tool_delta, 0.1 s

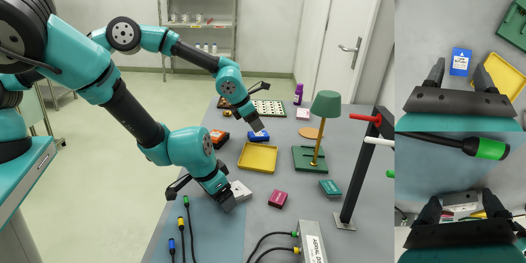R 48 490 555, 35 92 20, -50 0 87, 85. L 202 448 887, 55 84 6, 11 0 -99, 60. Camera 513, -1 48 88, 100 2 0

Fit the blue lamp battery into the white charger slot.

R500500500 L500500500
